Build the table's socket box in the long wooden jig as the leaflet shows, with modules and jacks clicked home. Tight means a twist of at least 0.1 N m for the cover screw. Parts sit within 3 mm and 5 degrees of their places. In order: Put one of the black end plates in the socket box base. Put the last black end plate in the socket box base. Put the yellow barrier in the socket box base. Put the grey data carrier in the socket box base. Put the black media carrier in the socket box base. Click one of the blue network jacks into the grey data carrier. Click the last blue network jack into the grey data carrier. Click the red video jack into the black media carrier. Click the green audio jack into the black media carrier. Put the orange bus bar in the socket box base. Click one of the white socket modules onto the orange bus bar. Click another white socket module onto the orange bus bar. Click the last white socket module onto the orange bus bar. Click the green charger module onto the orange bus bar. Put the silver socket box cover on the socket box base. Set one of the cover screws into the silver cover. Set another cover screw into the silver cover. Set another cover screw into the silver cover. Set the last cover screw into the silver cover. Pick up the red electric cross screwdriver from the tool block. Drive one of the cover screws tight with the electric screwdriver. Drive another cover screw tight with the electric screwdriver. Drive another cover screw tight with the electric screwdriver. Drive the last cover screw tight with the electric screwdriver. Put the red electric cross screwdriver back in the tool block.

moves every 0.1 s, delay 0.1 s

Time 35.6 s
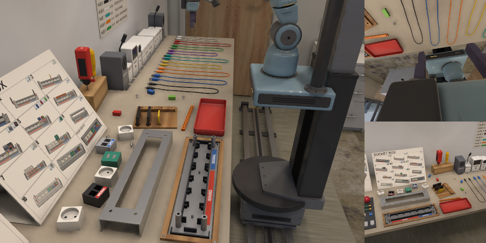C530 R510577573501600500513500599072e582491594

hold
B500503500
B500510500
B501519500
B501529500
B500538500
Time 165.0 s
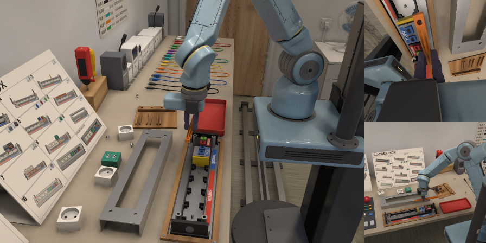C530 R508614434501600500402501518011e541507484

R502502441500499500500
R502505442500499500500
R502511446
R501517452
R500522469499499500500
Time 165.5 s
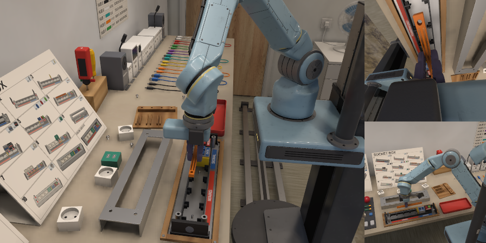C530 R509617402501600501401501516011e536518463

R500526486
R500527497
R500524500
R500519501
R500513501e495508498
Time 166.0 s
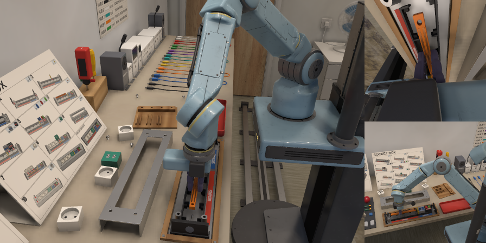C530 R510630393501600501401501515011e532528453

R500507501e496505499
R500503500e498502499
Re500501499
hold
R500500500
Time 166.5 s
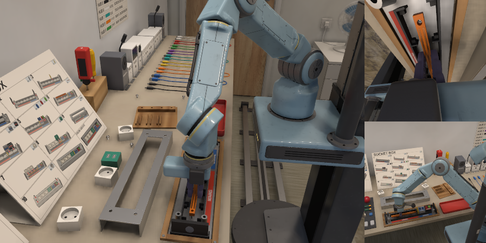C530 R510634393501600501401501515011e531531452

hold
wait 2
R500501500501500500500
R500502500
R500504500
R500505500
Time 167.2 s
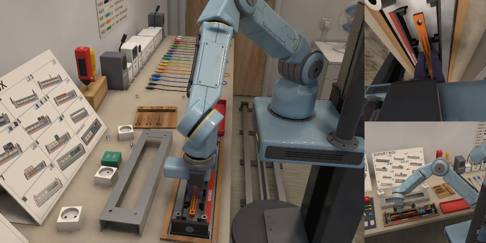C530 R510635393501600501401501515011e531531452

R500506500
R500506500
R500505500
hold
hold
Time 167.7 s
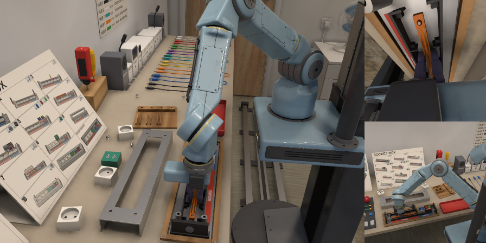C530 R510638393501600501401500515011e530533451

R500500500500500500510
R500500500500500500504
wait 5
R500500500
R501499500
R501497500
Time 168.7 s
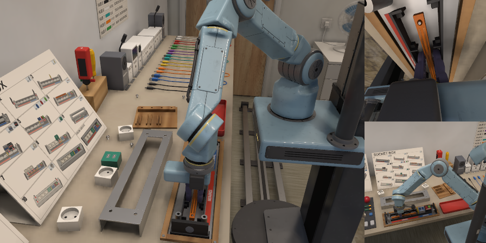C530 R510638393501600501401500515015e530533451

R501493500
R500487500
R499481501500500500539
R492476503
R483475506500501500500
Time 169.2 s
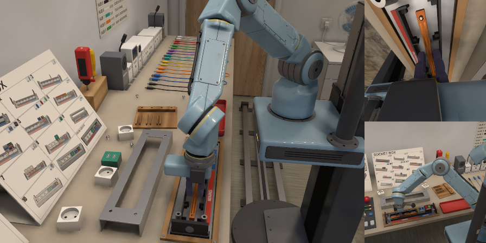C530 R510632393500600501401500515017e532529453

R468478511
R455482515500501500500
R448488518500502500500
R447493518500502500500
R446496518500502500500
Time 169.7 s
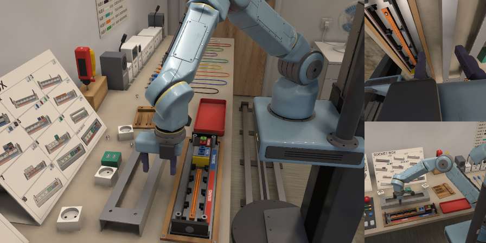C530 R491621400500600501402500518054e527529460

R446499519500502500500
R448503518500502501500
R453507516500502501500
R467514511
R482519507
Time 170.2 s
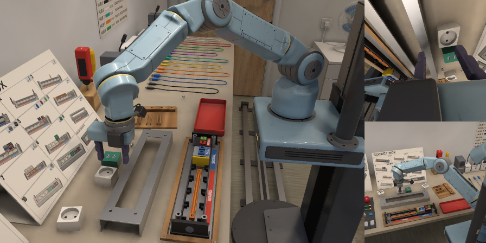C530 R462621409500600501402500521054e517542463

R494517502
R499512500
R500507499
R501504500
hold
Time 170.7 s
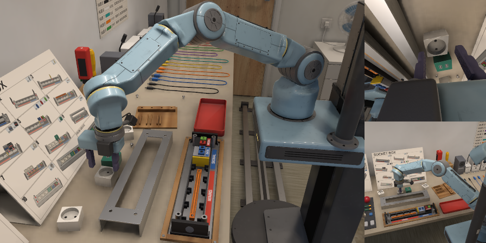C530 R457629411500600501402500521054e513548463

R500500500
hold
hold
hold
R500507500
R500514500
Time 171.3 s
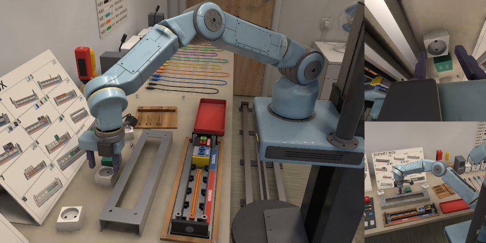C530 R458629411500600501402500521054e513548463

R500515499
R500510500
R499504500499501500500
R498501501
R498500500500500500500
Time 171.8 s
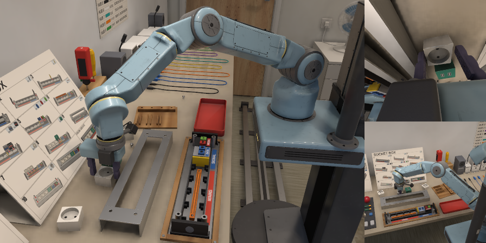C530 R457635411500600500402500522054e512551462

hold
hold
R500500501500500500460
R500500500500500500460
R500500500500500500460
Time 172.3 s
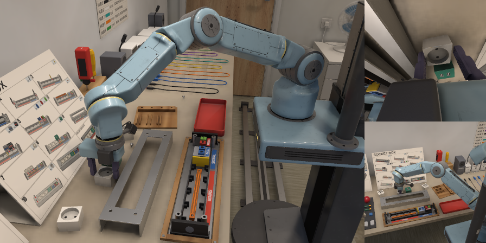C530 R457635411500600501402500522046e512552462

R500500500500500500490
R500500500500500500490
R500500500500500500490
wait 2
R500496500e498500503
R500492500
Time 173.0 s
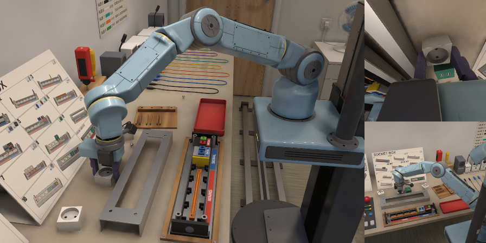C530 R457635411500600501402500522044e512552462

R500486500
R501479500
R502475499
R507474496
R522476487500499500500
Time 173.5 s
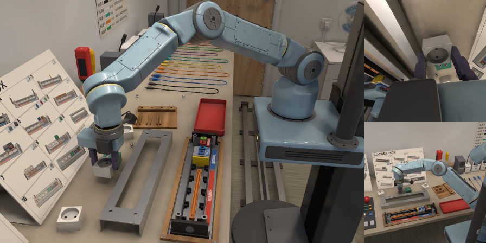C530 R457626411500600500402500522044e514547464

R538479479
R548485473500498500500
R552492471500498499500
R552498471500498499500
R553502471500498500500
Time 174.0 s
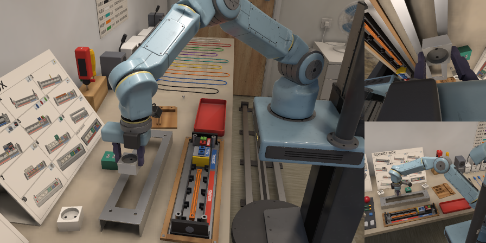C530 R478616399500600500402500520044e523534460

R553506471500498500500
R550511472
R544517475500499500500
R537521480500498500500e507506483
R523519487
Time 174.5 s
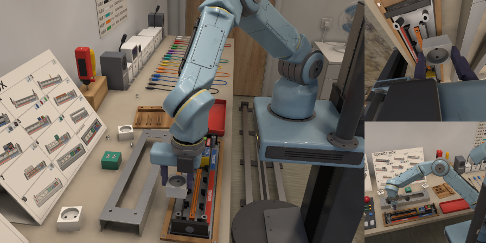C530 R505621384500600500401500517044e533530450

R511515494
R504509499
R500504500
R499501500
hold
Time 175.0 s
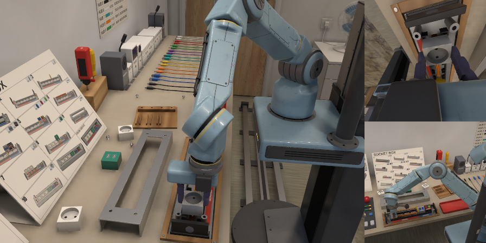C530 R512628381500600500401500515044e534533446

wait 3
R500500500
hold
R500502500
R500504500
R500506500
R500506500
R500506500
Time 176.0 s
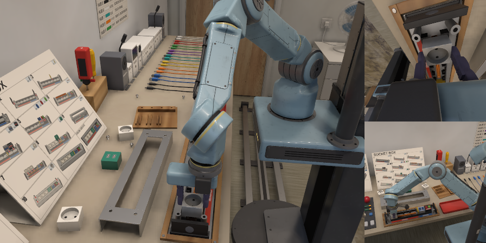C530 R512630381500600500401500515044e533533446

R500508500
R500510500
R500511500
R500511500
hold
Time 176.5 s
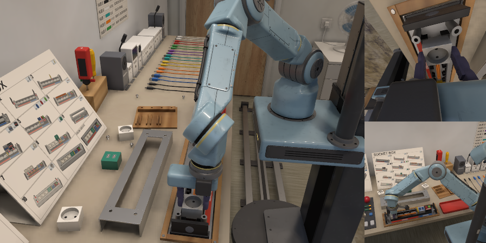C530 R512631380499600500401499515044e534534445

R500507500
R500504500
R500502500
R500500500
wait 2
R500500500500500499510
R500500500500500499507
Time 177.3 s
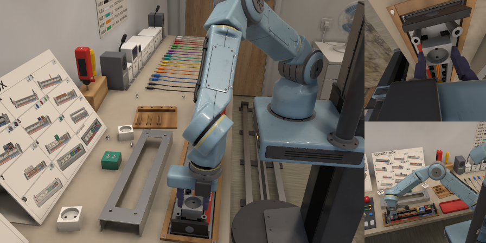C530 R512631380499600500401499515044e534534445

hold
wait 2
R501500500
R501499500
R501496500
R501490500
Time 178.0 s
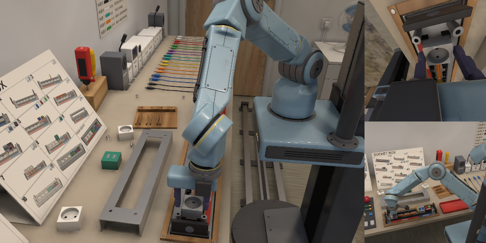C530 R512631380500600500401500516051e533534445

R500483500
R498479502500501500503
R495479507500503500500
R488481517500507500500
R478486533500514500500
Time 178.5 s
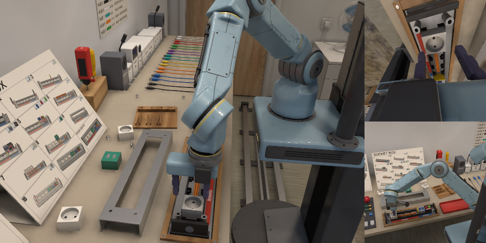C530 R511622382500600500402500518054e535529448

R470492545500519500500
R466497549500521500500
R465499550501521500500
R465500550501521500500
R465501550500522500500
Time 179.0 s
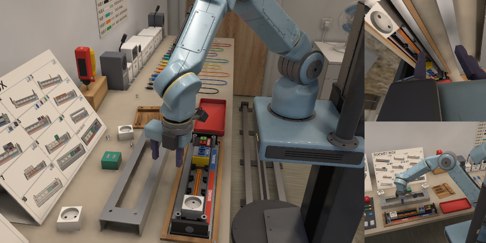C530 R496618405500600501413500550054e532522463

R466503550500522500500
R466504551500521500500
R465505551500521500500
R465506550500522500500
R466508549500521500500
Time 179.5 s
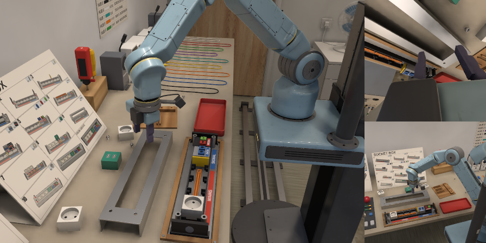C530 R476619433500600500441500581054e527521477

R467510548500520500500e484511523
R471514543500518500500
R476515535500515500500
R485513521500509500500
R492510510500505500500
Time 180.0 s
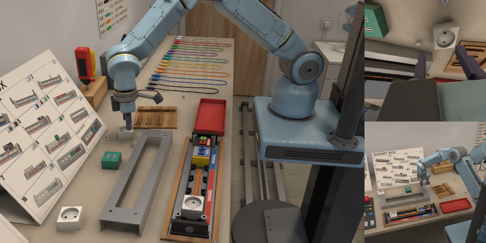C530 R460626457501600500473500596054e519527488

R497507504
R499503501
hold
hold
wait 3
R501508500
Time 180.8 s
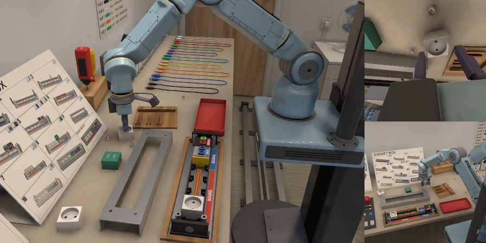C530 R458629460501600500477500597054e517529489

R501515500
R500515499501500500500
R500509500
R500504501
R499502502
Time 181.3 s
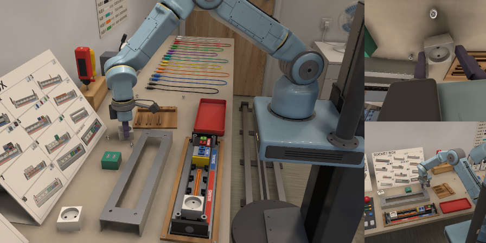C530 R458634460501600501477499597054e515532487

R499500501
hold
R500500500500500500460
R500500500500500500460
R500500500500500500460
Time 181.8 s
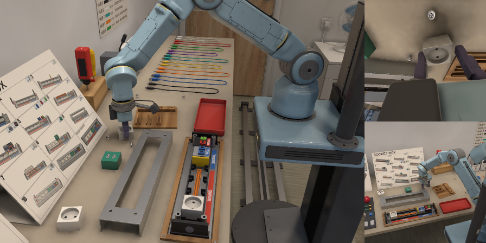C530 R458635460501600501477499597051e515532488

R500500500500500500460
R500500500500500500490
R500500500500500500490
R500500500500500500490
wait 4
R500496500
R500492500
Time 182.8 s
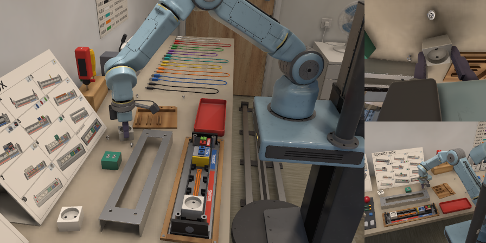C530 R458635460501600501477499597044e515532488

R500484500
R502477497500499500500
R512472486500493500500
R522471474500486500500
R531475463500481500500
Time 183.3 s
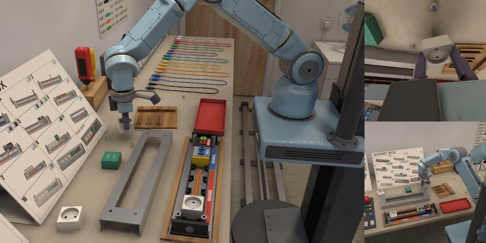C530 R460625458501600501473499596044e519526488

R536481457500479500500
R538486454500477500500
R539489452500476500500
R539493453500477499500
R539496453500477499500
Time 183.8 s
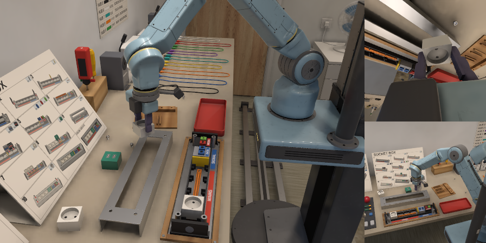C530 R479615434500600501437499577044e530517479

R538498453500476500500
R539499453500476500500
R539502453500477500500
R539506453500477500500e504509476
R536512457500479500500e501513475
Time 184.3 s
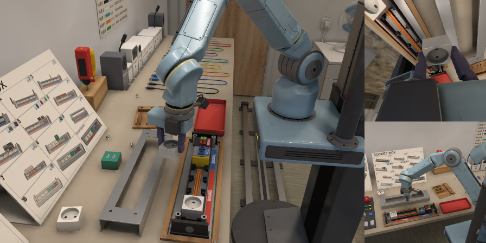C530 R501614408500600501409500542044e535517466

R530518463499482500500e501515474
R518522477499489500500
R507523492500496500500
R501519499
R500514500
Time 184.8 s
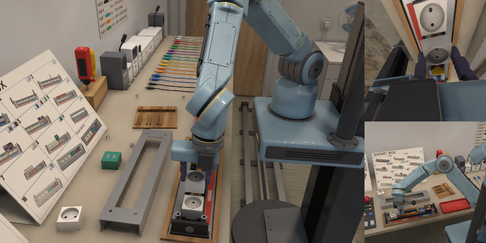C530 R514624392500600501401500516044e535524455

R500508501500500500500
R500504501
hold
hold
R499500500
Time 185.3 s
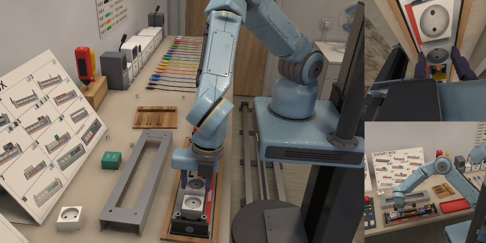C530 R514628392500600501401500516044e534526453

hold
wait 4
R500502500
R500504500
R500506500
R500506500
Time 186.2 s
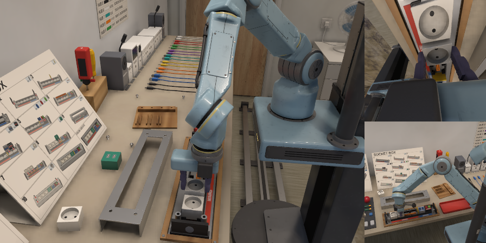C530 R514629392500600501401500516044e534527453

R500506500
R500508500
R500510500
R500511500
hold
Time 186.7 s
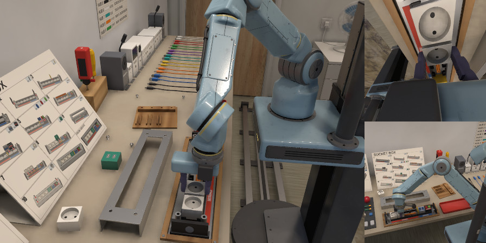C530 R514631392499600501401499516044e534527452

hold
R500506501
R500504500
R500502500
R500500500
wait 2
R500500500500500499510
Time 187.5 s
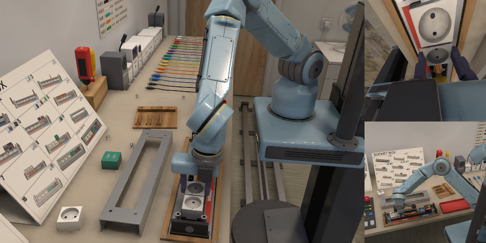C530 R514631392499600501401499516044e534528452

R500500500500500499507
hold
hold
hold
R500500500
R501498500
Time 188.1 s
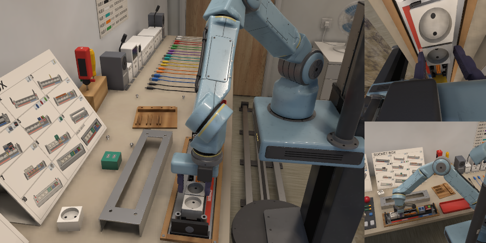C530 R514631392500600501401500516051e533528452

R501495500
R501490500
R500484500
R497479500500498500503
R490477500502493500500
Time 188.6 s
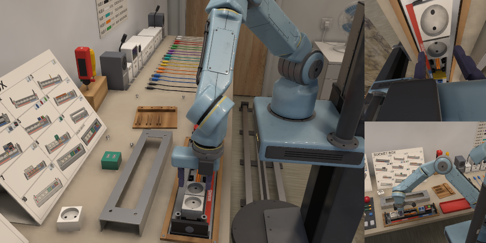C530 R514626392500600501401500515051e535525454

R480480498504485500500e493505503
R468488496507476500500e485518496
R457494496509470501500
R451497495510466502500
R449499495510464504500
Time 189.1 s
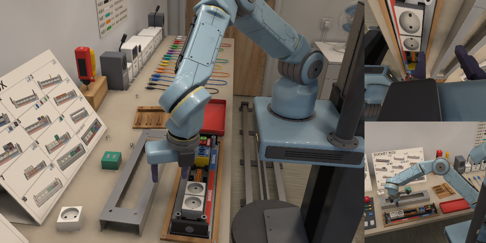C530 R498618391497599512403500475054e530530453

R446502494510461506500
R443503493510459507500
R439505491509457509500
R436507490507456511500
R437510490505457513500
